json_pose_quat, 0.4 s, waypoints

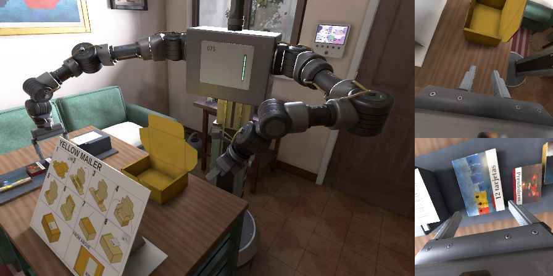R 486 -625 48, 5 20 -98, 97 -23 0, 106. L 476 125 159, -12 -57 -81, -98 20 0, 36. Base. Camera 1102 347 629, -83 -33 -46, -39 92 4
{"right": {"position": [0.486, -0.625, 0.048], "rotation": [0.064, -0.782, -0.615, -0.080], "gripper": 0.106}, "left": {"position": [0.476, 0.125, 0.159], "rotation": [0.238, 0.600, -0.739, 0.194], "gripper": 0.036}, "base": [0.000, 0.000, 0.000]}

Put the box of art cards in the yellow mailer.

{"right": {"position": [0.486, -0.623, 0.029], "rotation": [0.062, -0.782, -0.615, -0.081]}}
